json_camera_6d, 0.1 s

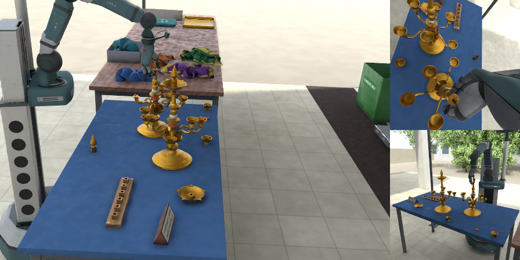R -187 -282 2039, 32 53 78, -50 80 -34, 31, tips 18 23 123, 21 66 125, 5 72 124. Base. Camera 931, 4 -91 -42
{"arm": {"position": [-0.187, -0.282, 2.039], "rotation": [0.806, 0.282, -0.520, -0.498, 0.798, -0.338], "gripper": 0.031, "thumb": [0.018, 0.023, 0.123], "index": [0.021, 0.066, 0.125], "middle": [0.005, 0.072, 0.124]}, "base": [0.000, 0.000, 0.000]}

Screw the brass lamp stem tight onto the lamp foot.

{"arm": {"position": [-0.187, -0.282, 2.040], "rotation": [0.911, 0.210, -0.355, -0.354, 0.840, -0.412], "gripper": 0.028, "thumb": [0.017, 0.026, 0.123], "index": [0.021, 0.067, 0.125], "middle": [0.005, 0.072, 0.124]}, "base": [0.000, 0.000, 0.000]}
